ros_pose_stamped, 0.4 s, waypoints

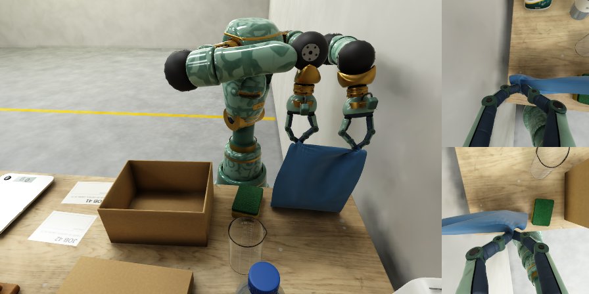R 431 -256 212, 12 -12 -99, -73 -69 -1, 0, tips 0 -8 93, 0 -2 95. L 521 -168 208, 43 -22 -88, -69 -71 -16, 0, tips 0 11 94, 0 2 95. Camera 681 -649 490, -66 51 -55, 62 78 -2
right_pose: {position: {x: 0.4308, y: -0.2561, z: 0.2120}, orientation: {x: 0.915, y: -0.394, z: 0.080, w: 0.031}}
right_gripper: {position: 0.0000}
right_thumb: {thumb_x: 0.0000, thumb_y: -0.0082, thumb_z: 0.0928}
right_index: {index_x: 0.0000, index_y: -0.0016, index_z: 0.0950}
left_pose: {position: {x: 0.5208, y: -0.1683, z: 0.2077}, orientation: {x: 0.891, y: -0.381, z: 0.246, w: 0.017}}
left_gripper: {position: 0.0000}
left_thumb: {thumb_x: 0.0000, thumb_y: 0.0113, thumb_z: 0.0941}
left_index: {index_x: 0.0000, index_y: 0.0016, index_z: 0.0945}

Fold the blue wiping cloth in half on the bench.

right_pose: {position: {x: 0.4544, y: -0.2747, z: 0.1520}, orientation: {x: 0.907, y: -0.390, z: 0.145, w: 0.059}}
right_thumb: {thumb_x: 0.0000, thumb_y: 0.0227, thumb_z: 0.0668}
right_index: {index_x: 0.0000, index_y: -0.0344, index_z: 0.0410}
left_pose: {position: {x: 0.5443, y: -0.1868, z: 0.1477}, orientation: {x: 0.864, y: -0.371, z: 0.340, w: 0.035}}
left_gripper: {position: 0.0010}
left_thumb: {thumb_x: 0.0000, thumb_y: -0.0226, thumb_z: 0.0641}
left_index: {index_x: 0.0000, index_y: 0.0344, index_z: 0.0422}
